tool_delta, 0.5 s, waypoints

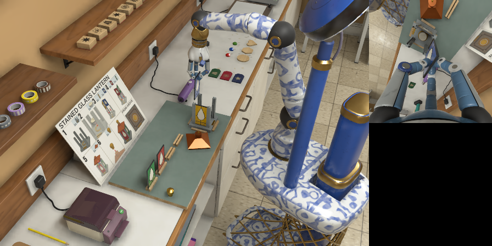R 58 969 1420, -3 100 -4, -92 -1 39, 0, tips 0 -8 146, 6 5 145, -4 6 146. Base. Camera 1230, 0 65 76, 100 0 0

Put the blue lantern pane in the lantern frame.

R498497624499494502551t500535471i463476457m537476455 B500500500
